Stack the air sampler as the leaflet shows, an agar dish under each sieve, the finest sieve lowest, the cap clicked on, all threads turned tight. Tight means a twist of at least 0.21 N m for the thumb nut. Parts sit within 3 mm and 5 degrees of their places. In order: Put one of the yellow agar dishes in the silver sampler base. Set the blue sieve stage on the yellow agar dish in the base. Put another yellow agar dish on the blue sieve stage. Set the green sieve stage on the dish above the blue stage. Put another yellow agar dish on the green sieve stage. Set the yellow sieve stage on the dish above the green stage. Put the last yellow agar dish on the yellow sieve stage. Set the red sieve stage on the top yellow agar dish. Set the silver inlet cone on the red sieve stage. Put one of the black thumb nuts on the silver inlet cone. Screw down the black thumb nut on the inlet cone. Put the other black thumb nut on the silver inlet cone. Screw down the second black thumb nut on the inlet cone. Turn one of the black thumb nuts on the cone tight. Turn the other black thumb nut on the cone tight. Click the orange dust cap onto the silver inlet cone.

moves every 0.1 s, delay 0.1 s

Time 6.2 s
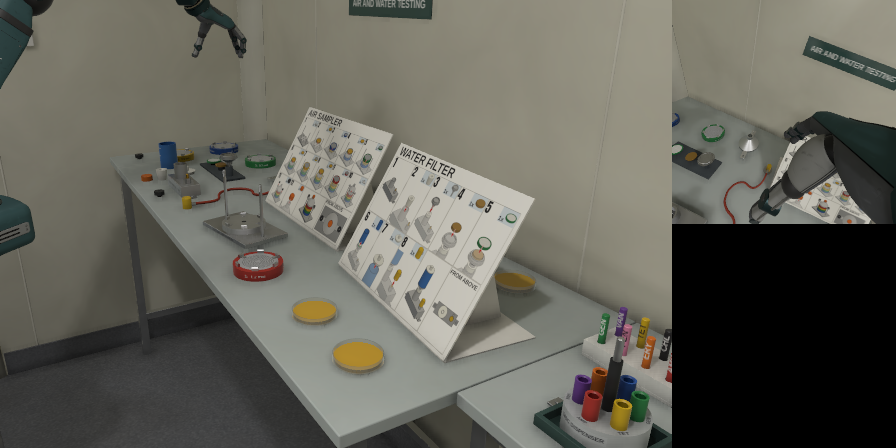C521 R423537653485592536591500540096t515488623i521606624m504606625e351496551

R522520452501510501500
R522520451501510500500
R521519450502510500500
R519520450501510500500
R518521450501510501500
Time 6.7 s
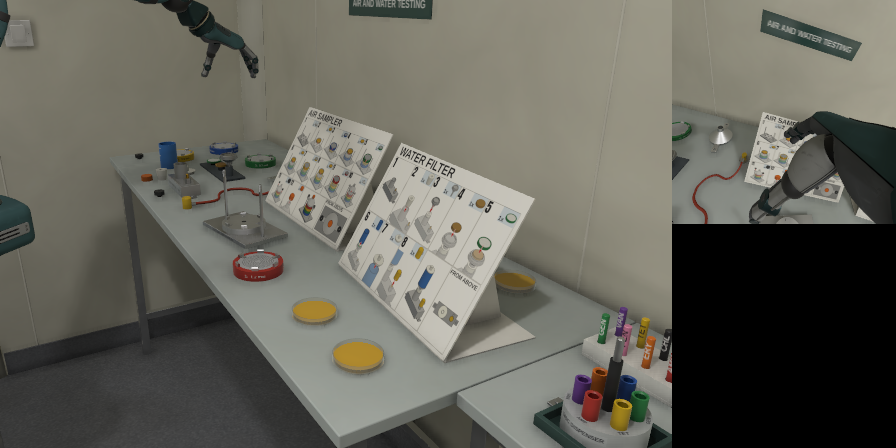C521 R434547628491591542597499523096t515488623i521606624m504606625e346490537

R517521449501511500500
R516521449502511500500
R515521449501511500500
R515522449501511500500
R514523449501511500500
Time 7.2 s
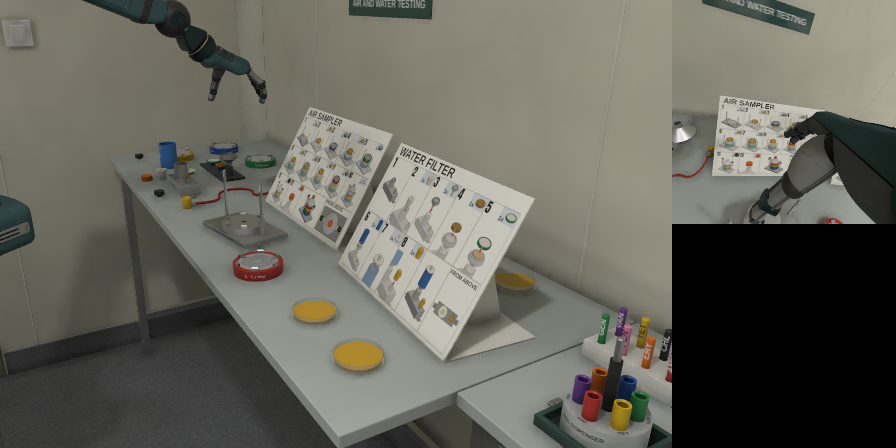C521 R442559602499589546600499503096t515488623i521606624m504606625e343487528

R513522449501511500500
R513523449501511500500
R513524449502512500500
R512524449502512499500
R512524449501512499500
